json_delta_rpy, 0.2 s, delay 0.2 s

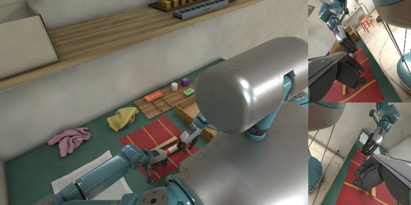R 327 -81 41, 0 1 -100, 18 98 1, 14, tips 14 32 124, 22 61 126, 3 61 126. L 325 80 41, 1 -1 -100, -18 98 -1, 15, tips 14 -32 124, 22 -62 126, 3 -61 125. Base. Camera -37 298 794, 64 -38 -66, -55 -83 -6

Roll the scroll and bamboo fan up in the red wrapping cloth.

{"right": {"position": {"x": 1.3, "y": -4.8, "z": -1.5}, "rotation": {"roll": 0.0, "pitch": 0.1, "yaw": -4.6}, "grip": 0.28, "thumb": {"thumb_x": -0.4, "thumb_y": -1.9, "thumb_z": -0.2}, "index": {"index_x": -1.0, "index_y": 1.6, "index_z": -1.1}, "middle": {"middle_x": 1.1, "middle_y": 1.7, "middle_z": -1.0}}, "left": {"position": {"x": 1.8, "y": 5.2, "z": -2.1}, "rotation": {"roll": 0.2, "pitch": 0.5, "yaw": 4.6}, "grip": 0.30, "thumb": {"thumb_x": -0.4, "thumb_y": 1.9, "thumb_z": 0.0}, "index": {"index_x": -0.2, "index_y": -1.8, "index_z": -1.0}, "middle": {"middle_x": 1.0, "middle_y": -2.9, "middle_z": 0.0}}}
